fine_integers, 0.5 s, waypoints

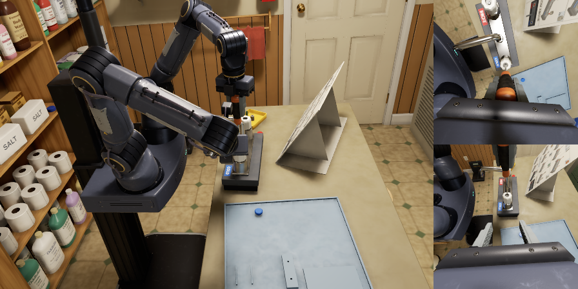R 390 -247 281, 0 71 -71, 100 0 0, 58. L 401 -54 298, 0 0 -100, 92 -40 0, 29. Base. Camera 489 -1052 867, -14 81 -57, 99 10 -10
39014,-24663,28054,-17574,-17652,-7274,5848,40094,-5392,29838,26224,17266,13,2892,0,0,0

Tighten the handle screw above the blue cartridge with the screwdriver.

39008,-24625,28052,-17579,-17653,-7275,5848,39864,-5451,29863,12004,29067,30,6,-1,-76,0
